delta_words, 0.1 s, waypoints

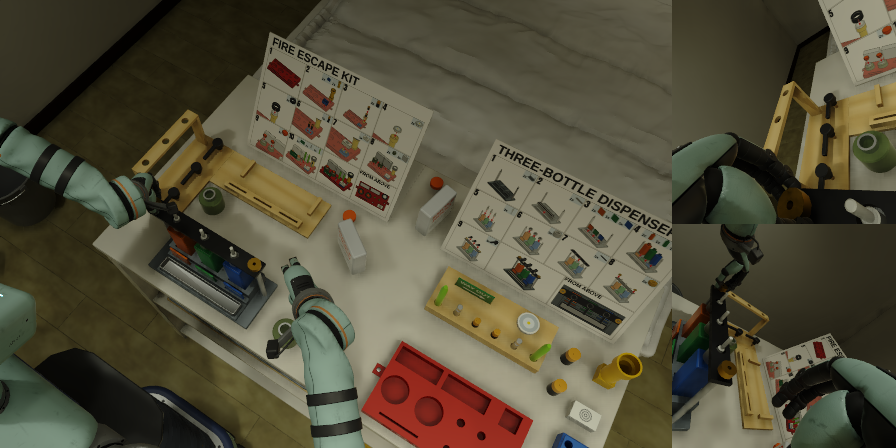R -70 928 342, -6 98 20, -29 -21 93, 40, tips 13 13 105, 20 65 106, 5 65 105. L -376 1006 561, 1 100 0, 20 0 -98, 20, tips 13 -21 104, 20 -54 105, 5 -55 105. Base. Camera 1192, 0 89 45, 100 0 0

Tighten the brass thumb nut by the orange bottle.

R tipaway 0t500500500i500501500 L right 0 tipaway 0 close 16t501486496i499506498m499507498 B500501500
